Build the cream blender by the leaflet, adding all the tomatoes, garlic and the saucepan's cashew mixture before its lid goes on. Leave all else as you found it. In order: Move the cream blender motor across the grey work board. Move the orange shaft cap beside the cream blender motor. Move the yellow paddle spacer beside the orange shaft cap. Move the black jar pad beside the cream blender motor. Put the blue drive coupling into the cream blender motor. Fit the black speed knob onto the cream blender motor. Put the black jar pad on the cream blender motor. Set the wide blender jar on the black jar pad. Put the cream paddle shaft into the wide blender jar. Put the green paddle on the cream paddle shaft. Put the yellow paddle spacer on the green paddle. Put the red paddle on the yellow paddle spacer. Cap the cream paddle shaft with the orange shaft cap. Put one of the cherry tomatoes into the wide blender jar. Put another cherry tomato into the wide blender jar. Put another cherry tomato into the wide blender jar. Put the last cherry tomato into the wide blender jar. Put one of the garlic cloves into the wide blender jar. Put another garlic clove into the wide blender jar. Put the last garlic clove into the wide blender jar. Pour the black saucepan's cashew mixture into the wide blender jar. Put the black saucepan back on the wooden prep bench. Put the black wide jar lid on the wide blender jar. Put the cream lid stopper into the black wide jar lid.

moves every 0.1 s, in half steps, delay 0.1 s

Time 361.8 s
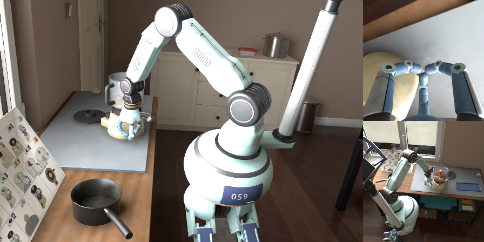C523 R460665573497599510430505429008t500488632i510506632m489506633e500532533

hold
hold
hold
hold
hold
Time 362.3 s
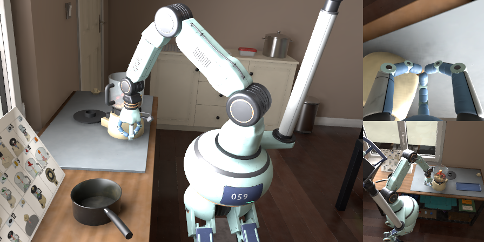C523 R460665573497599510430505429008t500488632i510506632m489506633e500532533

hold
R500488497
R501474493
R502456489499500499500
R504444487
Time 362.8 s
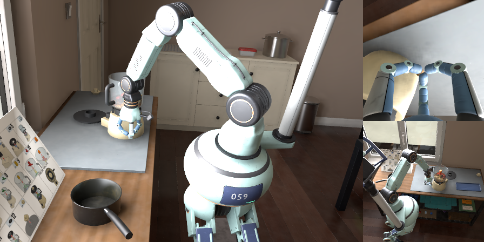C523 R460662572497599510430505429008t500488632i510506632m489506633e501530532

R504434487497500500500
R502428489497500500500
R501424490496500499500
R501420493
R500414497497500497500
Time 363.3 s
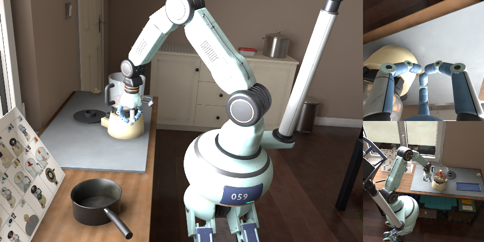C523 R461644569498600508430504428008t500488632i510506632m489506633e510519526

R499412499
R500414500496500499500
R500412500
R500412500496500499500
R499414501
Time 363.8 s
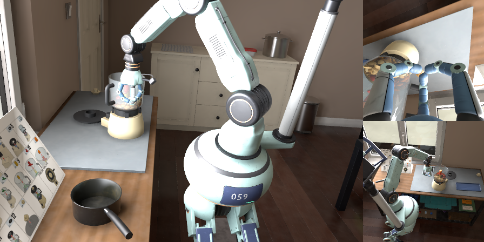C523 R461620568499600505430503428008t500488632i510506632m489506633e519511520

R497418506
R498424511496500499500
R494442527
R489462541
R484482556499500499500
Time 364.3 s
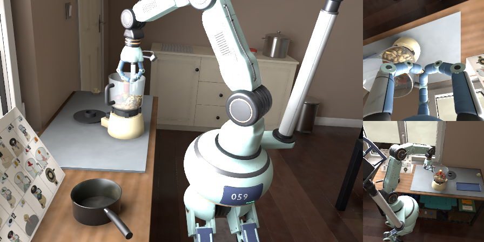C523 R461599571499600503430501428008t500488632i510506632m489506633e525507519

R481494564496500499500
R481504564
R484508559
R487518543500500500500
R494528527
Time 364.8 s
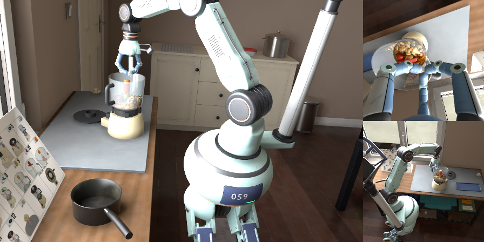C523 R456597587500600500430500428008t500488632i510506632m489506633e519515531

R496530513
R500524503
R499514499
R499504499
hold
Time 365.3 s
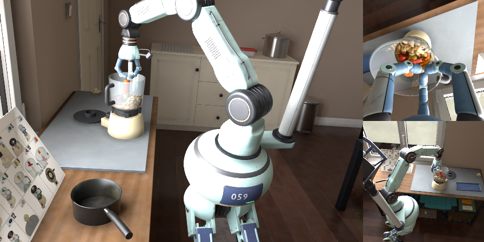C523 R455604590500600500430500428008t500488632i510506632m489506633e516518534

hold
hold
hold
hold
hold
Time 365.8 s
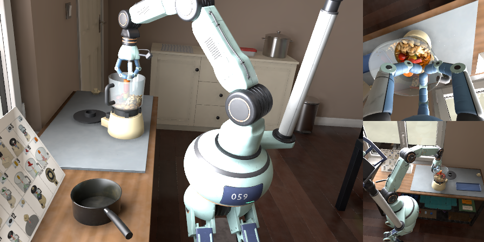C523 R455604590500600500430500428008t500488632i510506632m489506633e516518534

hold
hold
hold
hold
hold
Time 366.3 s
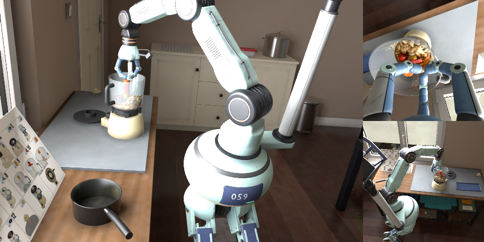C523 R455604590500600500430500428008t500488632i510506632m489506633e516518534

hold
hold
hold
hold
hold
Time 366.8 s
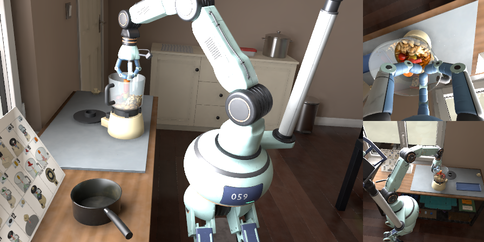C523 R455604590500600500430500428008t500488632i510506632m489506633e516518534

hold
hold
hold
hold
hold
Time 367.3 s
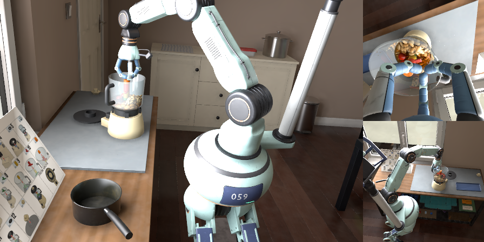C523 R455604590500600500430500428008t500488632i510506632m489506633e516518534

hold
hold
hold
hold
hold
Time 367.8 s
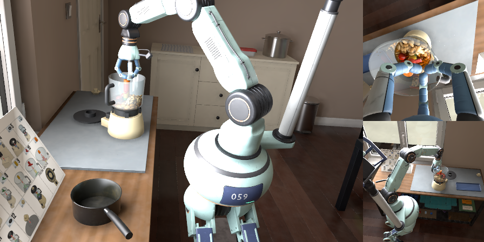C523 R455604590500600500430500428008t500488632i510506632m489506633e516518534

hold
hold
hold
hold
hold
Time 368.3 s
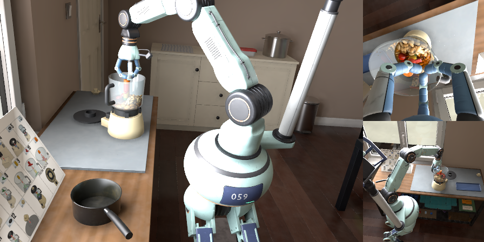C523 R455604590500600500430500428008t500488632i510506632m489506633e516518534

hold
hold
hold
hold
hold
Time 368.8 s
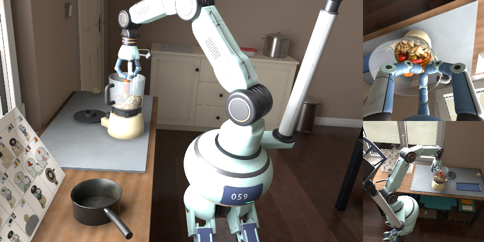C523 R455604590500600500430500428008t500488632i510506632m489506633e516518534

hold
hold
hold
hold
hold
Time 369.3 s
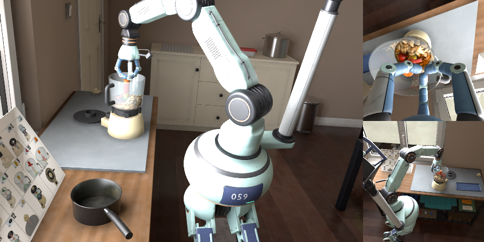C523 R455604590500600500430500428008t500488632i510506632m489506633e516518534

Rt500491500i508505500m493505499
hold
Ri507504500
hold
hold
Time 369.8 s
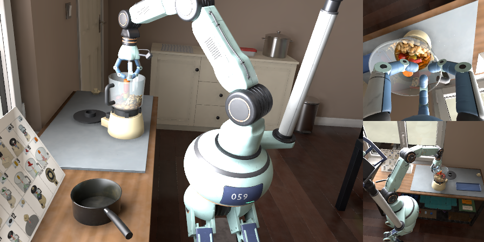C523 R455604590500600500430500428024t500479632i517510632m483510632e516518534

hold
hold
hold
hold
hold
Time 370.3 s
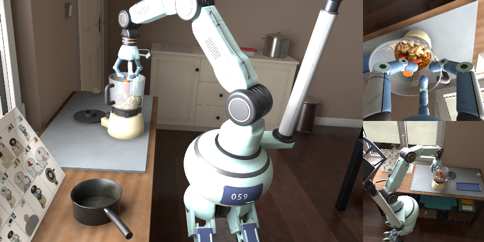C523 R455604590500600500430500428026t500479632i518511632m482511632e516518534

R500496500
R500482500
R499466504
R496456516
R495456523
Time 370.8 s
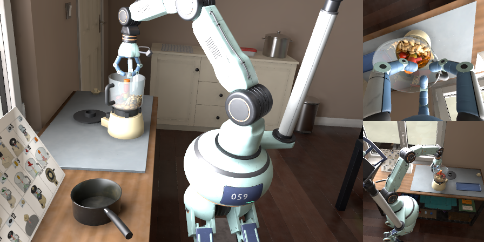C523 R455601590500600500430500428026t500479632i518511633m482511632e517517534

R497464521
R498476514
R499490507
hold
hold
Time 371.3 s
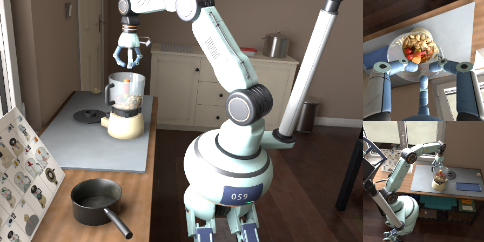C523 R454592595500600500430500429026t500479632i518511632m482511632e517519536

hold
hold
hold
hold
hold
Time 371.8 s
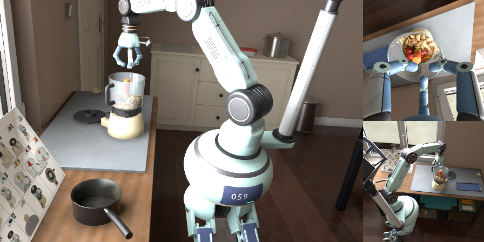C523 R454592595500600500430500429026t500479632i518511632m482511632e517519536

hold
hold
hold
hold
hold
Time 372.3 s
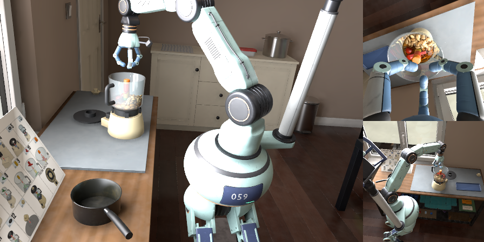C523 R454592595500600500430500429026t500479632i518511632m482511632e517519536

hold
hold
hold
hold
hold
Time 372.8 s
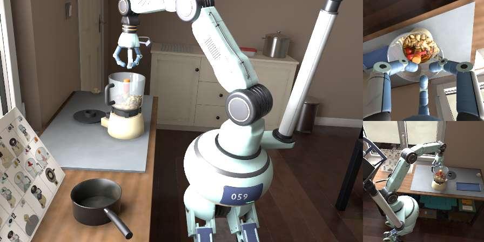C523 R454592595500600500430500429026t500479632i518511632m482511632e517519536

hold
hold
hold
Rt500494504i506503504m494503505
Rt500470512i526515513m473515513
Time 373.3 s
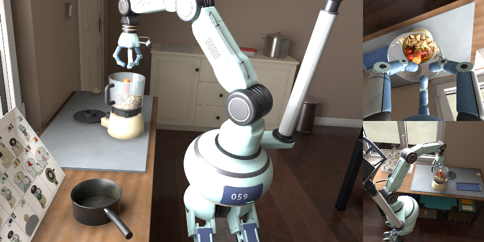C523 R454592595500600500430500429026t500479632i518511632m482511632e517519536

Rt500437507i555532509m445531509
Rt500428494i567539493m432539493
Rt500443484m449529486
Rt500470485i530517483m470517483
Rt500488492
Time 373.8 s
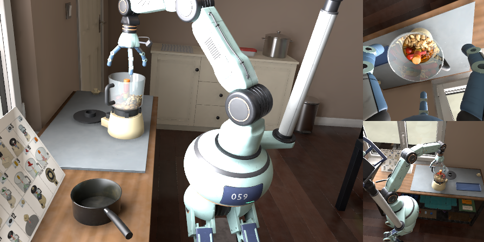C523 R454592595500600500430500429142t500403635i583548638m416549638e517519536

Rt500496497
hold
Rm499501499
hold
hold
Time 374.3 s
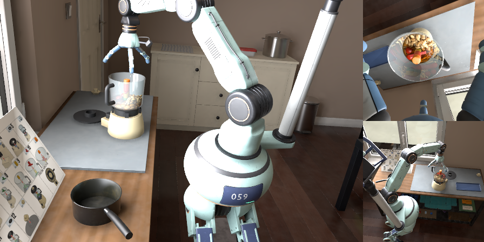C523 R454592595500600500430500429142t500391627i594554630m405554629e517519536

R494500483500498500500t500508507i492495506m509495506
R487500464500496500500t500512510i489493509m512493509
R479498437500494500500t500511509i489494508m511493508
R476498417500492500500t500513510i491495507m510494508
R471498405500490500500t500512508i489494508m511493509
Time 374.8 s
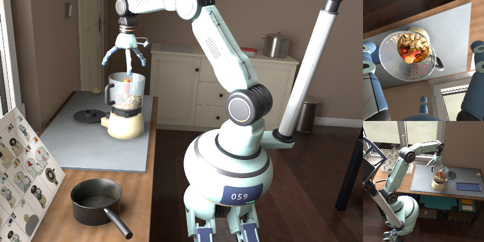C523 R451592587500600500432500427142t500401636i585549637m415549636e516517532

R468498399500490500500t500512508i488493508m510494508
R466498395499488499500t500511505i488493506m511494506
R466500395497488500500t500509503i489494503m512493503
R466500395499490501500t500507501i491495501m511494501
R466498395500490500500t500505500i489494500m511494500
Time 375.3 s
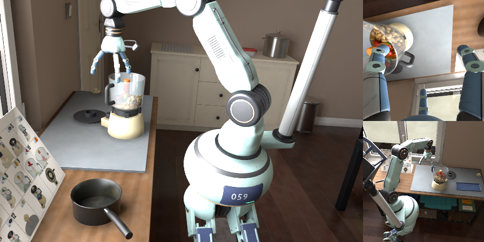C523 R444591563501600501439501421142t500417646i571541646m428541646e516512517

R469498395499490499500t500504500i489494500m511494500
R468498396499488501500t500507500i489494500m511494500
R468500399499488501500t500510500i489494500m511494500
R468500396497490500500t500510500i489494500m511494500
R468500396497490500500t500509500i489494500m511494500
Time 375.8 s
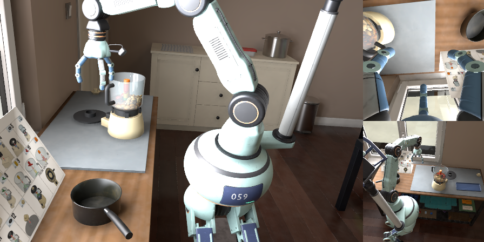C523 R434591532500600501448501414112t500430647i553531646m447531646e514511504

R466500395500488500500t500508500i491495500m505497500
R467500398500490500500t500509500i496497500m505497500
R466498395499490501500t500510500i497498500m504498500
R468500396497488500500t500510500
R468500396497488500500t500499500i498499500m501499500
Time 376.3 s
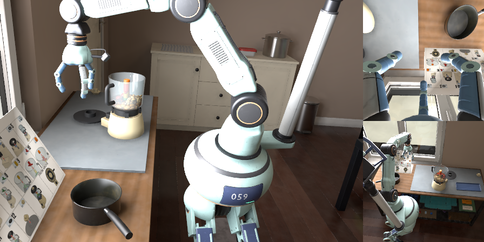C523 R426591504500600501457501410087t500444647i542524646m457525646e510514493

R468500396500490500500t500502500i493496500m507496500
R468500396500490500500t500504500i499500500m500499500
R471500402499490501500t500504500
R473500415499490501500t500505500
R479500437i502501500
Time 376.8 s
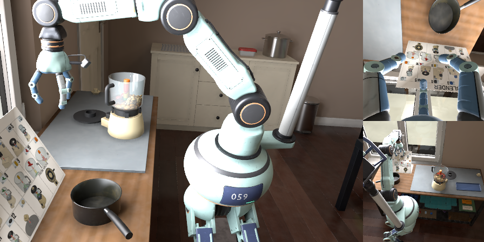C523 R417591476500600501466501406077t500451647i539523646m461522646e503522482

R487500458497496500500t500502500
R494498480
hold
R500500500500500500500
hold
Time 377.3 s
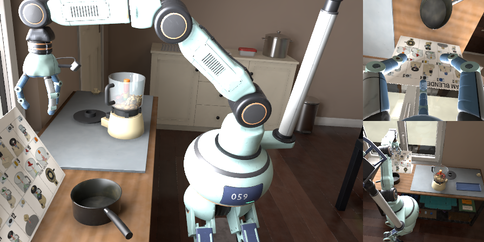C523 R414591466500600500470500405078t500453647i540524646m459523646e500527479

hold
hold
hold
hold
B501501500
